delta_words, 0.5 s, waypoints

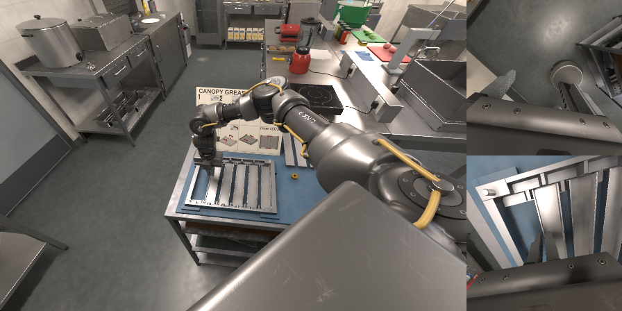R -99 656 488, 0 100 0, 99 0 -11, 8. L -600 373 -51, 0 100 0, 82 0 57, 110. Base. Head -35 48. Camera 698, 0 74 67, 100 0 0

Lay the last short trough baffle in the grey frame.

R right 60 up 30 near 10 tipaway 0 open 6 L near 1 B500500500
